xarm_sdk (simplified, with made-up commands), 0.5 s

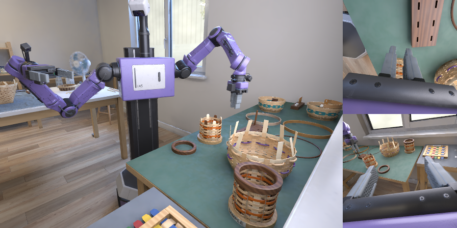R 414 -423 319, 67 73 -13, 74 -67 0, 94. L 499 338 146, 1 -1 -100, 100 2 1, 18. Base. Camera 1213 -299 400, -88 36 -31, 38 93 0
right.set_servo_cartesian([414.0, -423.5, 319.5, 178.2, -82.5, 49.5])
right.set_gripper_position(850)
left.set_servo_cartesian([499.5, 338.3, 146.3, 179.7, 0.4, 91.3])
left.set_gripper_position(161)
base.move(0.0, 0.0, 0.0)

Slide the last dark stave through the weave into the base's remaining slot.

right.set_servo_cartesian([414.1, -423.6, 319.4, 178.2, -82.5, 49.5])
left.set_servo_cartesian([516.6, 458.0, 141.3, 179.6, -0.3, 105.9])
